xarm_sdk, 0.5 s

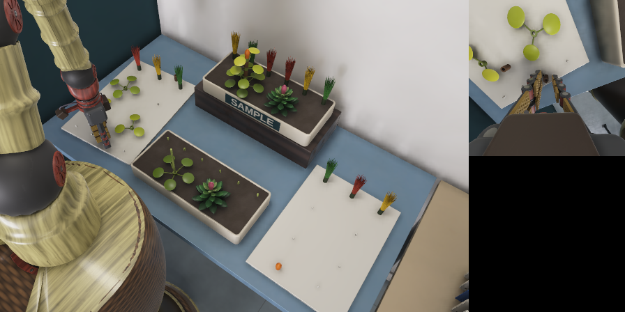R 352 313 40, 0 -1 -100, -38 -93 1, 24. Base. Camera -54 -436 1053, 48 32 -82, 58 -81 3
arm.set_servo_cartesian([352.1, 312.8, 40.2, 179.7, -0.1, -22.3])
arm.set_gripper_position(152)
base.move(0.0, 0.0, 0.0)

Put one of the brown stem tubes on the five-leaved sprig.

arm.set_servo_cartesian([352.3, 312.8, 40.5, 179.7, -0.2, -22.3])
arm.set_gripper_position(0)
base.move(0.0, 0.1, 0.0)
